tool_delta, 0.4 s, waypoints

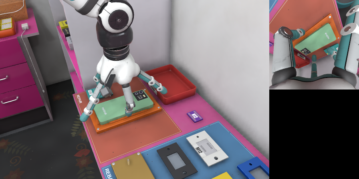R -67 419 497, -4 99 10, -40 -11 91, 90, tips 0 -53 146, 112 -36 130, 31 43 146, -31 43 147, -113 -37 129. Base. Camera 491, -4 62 79, 100 7 0

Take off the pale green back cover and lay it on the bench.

R500499512499500500501t500500501i502499498m501500501r500500500l500500500
